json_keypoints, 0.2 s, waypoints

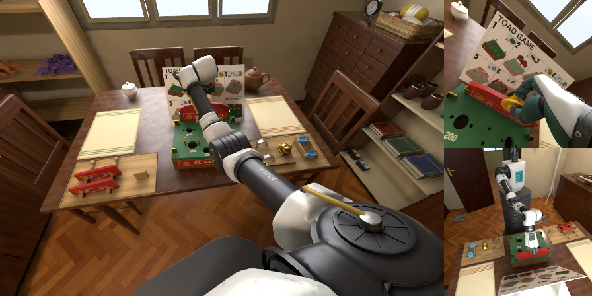R 706 -318 208, 1 0 -100, 91 -42 1, 17, tips 15 30 124, 23 62 125, 7 62 125, -10 43 56, -22 42 51. Base. Head -30 48. Camera 79 -43 684, 55 -33 -77, -50 -87 2
{"arm": {"points": [704.3, -318.5, 327.9, 688.9, -310.5, 207.7, 722.8, -326.1, 208.2], "thumb": [14.8, 30.0, 124.3], "index": [23.0, 62.4, 125.0], "middle": [6.7, 62.4, 125.3], "ring": [-10.4, 43.0, 56.0], "little": [-22.1, 41.8, 51.0]}, "base": [0.0, 0.0, 0.000], "head": [-0.523, 0.840]}

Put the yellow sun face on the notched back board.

{"arm": {"points": [704.6, -318.4, 321.7, 695.7, -313.4, 201.6, 716.6, -323.0, 201.9], "thumb": [16.0, 49.0, 118.3], "index": [22.3, 54.0, 122.2], "middle": [6.0, 52.4, 121.3], "ring": [-10.7, 42.4, 55.7], "little": [-21.7, 41.8, 50.9]}, "base": [-0.2, 0.0, -0.001], "head": [-0.521, 0.840]}
